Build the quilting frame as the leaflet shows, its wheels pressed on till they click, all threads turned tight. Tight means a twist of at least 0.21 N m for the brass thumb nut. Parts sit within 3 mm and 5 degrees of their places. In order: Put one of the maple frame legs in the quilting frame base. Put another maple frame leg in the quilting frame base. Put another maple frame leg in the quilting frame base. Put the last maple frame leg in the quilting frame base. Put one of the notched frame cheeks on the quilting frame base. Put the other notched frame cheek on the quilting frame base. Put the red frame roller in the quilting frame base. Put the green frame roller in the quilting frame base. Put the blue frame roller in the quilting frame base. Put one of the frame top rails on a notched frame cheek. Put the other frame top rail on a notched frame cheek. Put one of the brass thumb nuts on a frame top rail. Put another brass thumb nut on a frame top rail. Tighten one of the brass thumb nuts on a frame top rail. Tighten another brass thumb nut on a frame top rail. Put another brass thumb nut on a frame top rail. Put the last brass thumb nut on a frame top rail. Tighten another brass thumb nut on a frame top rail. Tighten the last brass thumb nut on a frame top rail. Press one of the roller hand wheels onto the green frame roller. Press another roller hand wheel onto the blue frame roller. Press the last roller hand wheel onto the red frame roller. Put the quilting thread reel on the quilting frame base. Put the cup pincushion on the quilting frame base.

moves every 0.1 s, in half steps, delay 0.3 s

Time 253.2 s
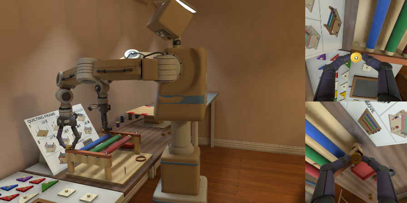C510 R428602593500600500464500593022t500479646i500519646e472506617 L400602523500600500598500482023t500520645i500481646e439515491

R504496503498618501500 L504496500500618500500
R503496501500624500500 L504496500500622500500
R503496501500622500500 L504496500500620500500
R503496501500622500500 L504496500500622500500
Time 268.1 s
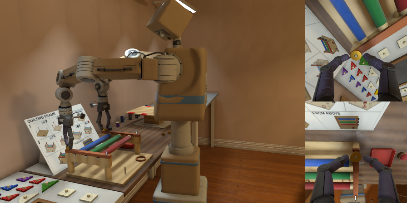C510 R428600593500600500541500591037t500473646i500527646e472505618 L400600523500600500556500417036t500527646i500474646e439513491

Rt500505499i500492498 Lt500495500i500505499
Rt500519493i500473488 L506498499t500484495i500524491
Rt500534482i500454471 Lt500470485i500543475
Rt500537478i500451464 Lt500464478i500549464
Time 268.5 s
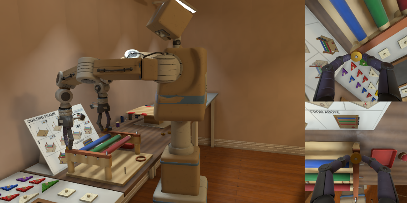C510 R428602593500600500541500591027t500477645i500521645e472506617 L399602523500600500556500417027t500523645i500479645e439514492

R503496501500508500500t500537478 L506496499501506502500t500466479i500547465
R503496501500542500500i500451465 L506496499501544502500t500464478i500549464
R504496503500578500500 L504496500500584500500t500464479
R504496503500598500500i500451464 L504496500497606499500
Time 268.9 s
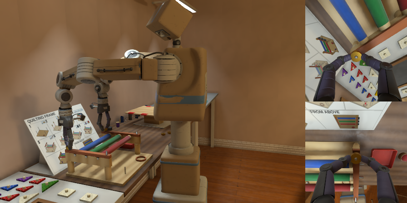C510 R428602593500600500541500591020t500481644i500518644e472506618 L399602523500600500556500417020t500519644i500482645e439514492

R504496503500602500500 L504496500498606501500e504480513
R504496503501604502500 L506496499500610500500
R504496503501604502500 L506496499500610500500
R504496503500602500500 L506496499500606500500e502500508
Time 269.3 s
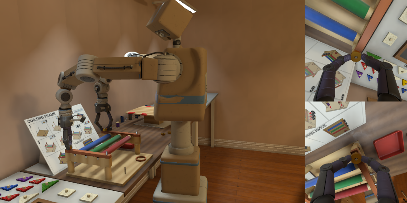C510 R428602593500600500583500557020t500481644i500518645e472509618 L399602523500600500501500400020t500519644i500482645e439512491

R504496503500604500500e498508492 L506496499498608501500
R504496503500602500500 L505496497498608501500e502506508
R504496503500604500500e498502492 L505494497498610501500
R504496503500602500500 L504496498500608500500e502506508
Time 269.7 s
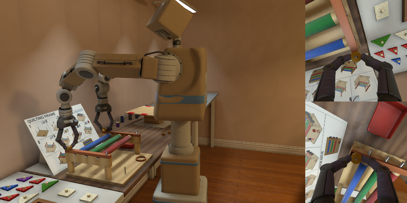C510 R428602593500600500599500486020t500482644i500519645e471513619 L400602523500600501431500428020t500519644i500482645e440508492

R504494503501602502500e497498495 L504496498500608500500e501510506
R504496503501602502500e500498496 L504494498500608500500e501510506
R504496503500596500500e497496493 L504494498498600501500
R504494503500562500500 L504496498498566501500
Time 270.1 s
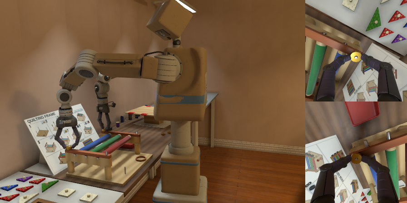C510 R428602593500600500563500423020t500482644i500519645e471514619 L400602524500600500400500498020t500519644i500482645e440508492

R503496501500524500500
hold
hold
R504494503501526502500 L504494498501524502500e500510500
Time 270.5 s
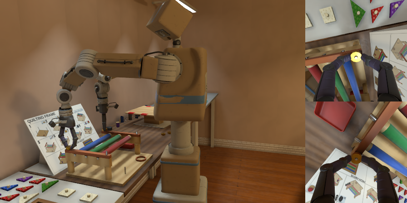C510 R428602593500600500514500401020t500482644i500519645e471513619 L400602524500600500415500553020t500519644i500482645e440508493

R504494503501554502500e501498497 L504494498500548500500
R504496503500568500500 L504496498500558500500e498506505
R504496503500566500500e501502493 L504494498500556500500
R504494503500542500500 L504494498500536500500
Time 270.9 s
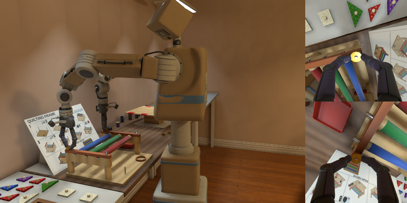C510 R428602593500600500501500400020t500482644i500519645e471514619 L400602524500600500422500562020t500519644i500482645e440508492

hold
hold
hold
R504496503501528502500 L504494498501512502500
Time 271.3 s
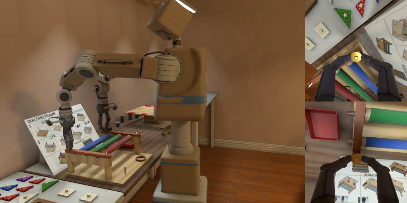C510 R428602593500600500465500406020t500482644i500519645e471513619 L400602523500600500445500583020t500519644i500482645e440508492

R504496503501552502500e499500494 L504494498501522502500e501506502
R505494502500542500500 L504494500500520500500
Rt500534479i500450463
R506496504500504500500
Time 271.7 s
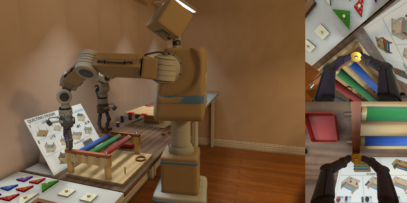C510 R428603593500600500453500412020t500482644i500519645e471514619 L400602523500600500449500586020t500519644i500482645e440508492

hold
hold
hold
hold
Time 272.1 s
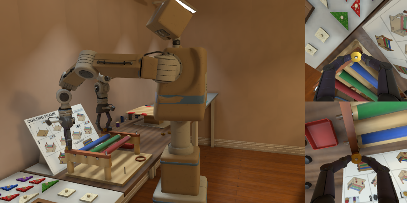C510 R427602593500600500442499419020t500482644i500519645e471513619 L399602523500600500454500589020t500519644i500482645e440508492

L507494501
L508492503
hold
hold
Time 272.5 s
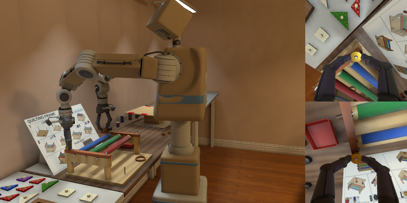C510 R427602593500600500442499419020t500482644i500519645e471513619 L399602523500600500454500589020t500519644i500482645e440508492

hold
R506494504500504500500
R506494504500530500500
R505496502500560500500e499504489
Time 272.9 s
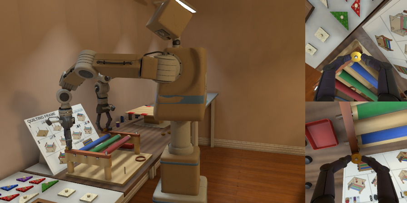C510 R427602593500600500442499419020t500482644i500519645e472513620 L400602523500600500454500589020t500519644i500482645e440508492

R505496502500576500500
R505494502500574500500e499498489
R504494503500548500500
hold
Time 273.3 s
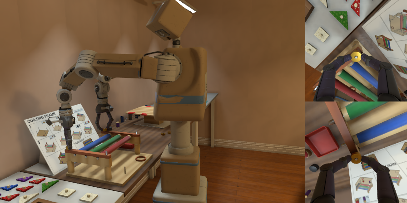C510 R428602593500600500422500438020t500481644i500518645e472514620 L400602524500600500454500589020t500519644i500482645e440508492

R503496501500506500500 Lt500465480i500550463
hold
hold
Rt500528486i500459475 Lt500472486i500541475
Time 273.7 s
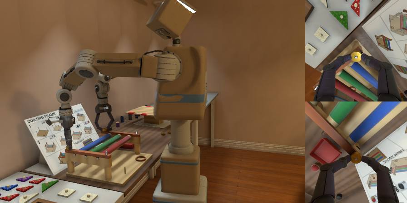C510 R428602593500600500408500461020t500481644i500518645e472513619 L400602524500600500454500589020t500519644i500482645e440508492

Rt500510496i500484494 Lt500490496i500516494
Rt500499500i500501500 Lt500501500i500499500
Rt500497500i500503500 Lt500503500i500497500
R507496501t500498500i500503500 Lt500503500i500497500
Ri500502500
hold
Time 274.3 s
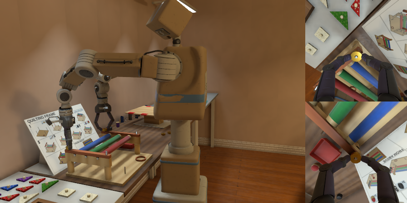C510 R427602593500600500408500462024t500478645i500520645e471513619 L400602524500600500454500589024t500521645i500480645e440508492

Li500498500
Ri500501500 Lt500502501i500497501
Rt500498501i500503501 Li500496501
Rt500497501 Lt500503501
Rt500497501i500503501
hold
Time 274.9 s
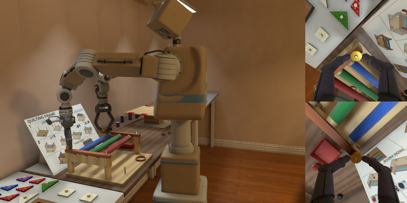C510 R428602593500600500407500462028t500477645i500522645e471513619 L400602524500600500454500589030t500524645i500477646e440508492

Rt500498500
Ri500501500
L504498498
L503500496
R507498501
hold
R505496502
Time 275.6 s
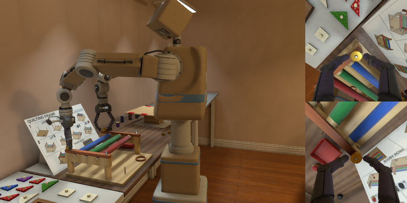C510 R428602593500600500407500462036t500473646i500526646e471513619 L400602524500600500454500589036t500527646i500474646e440508492

hold
R505486502 L505486502t500502500i500498500
R508470503e499474503 L508466503
R521458512e502458528 L525456515
R549458527e510456562 L553462536500502500500
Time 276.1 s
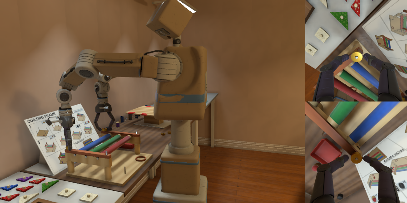C510 R428602593500600500407500462036t500473646i500526646e472513619 L400602523500600500454500589036t500527646i500474646e440508492

R575478541e517474585 L579480557500506500500
R591504554e524494600 L597494571498506501500
R594534557e527514592 L597504573500506500500
R593554555e528532580 L594508570500506500500
